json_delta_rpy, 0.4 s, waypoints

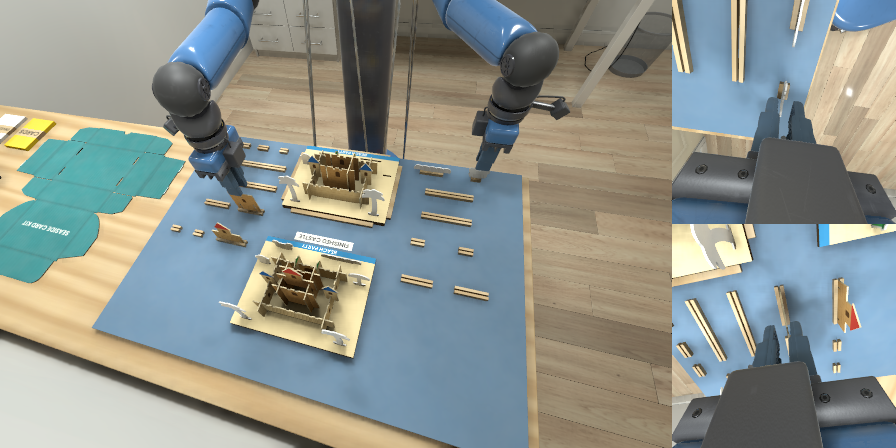R 533 -130 931, 1 1 -100, 100 0 1, 15. L 337 360 895, 0 0 -100, -100 0 0, 15. Base. Camera 858 225 1421, -48 -22 -85, -27 96 -9

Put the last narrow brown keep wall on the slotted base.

{"right": {"position": {"x": 0.4, "y": -0.2, "z": -31.7}, "rotation": {"roll": -0.1, "pitch": 0.0, "yaw": 0.0}}, "left": {"position": {"x": -0.1, "y": -0.1, "z": 0.1}, "rotation": {"roll": 0.0, "pitch": -0.1, "yaw": 0.0}}, "base": {"forward": -0.1, "left": 0.0, "turn_left": 0.0}}
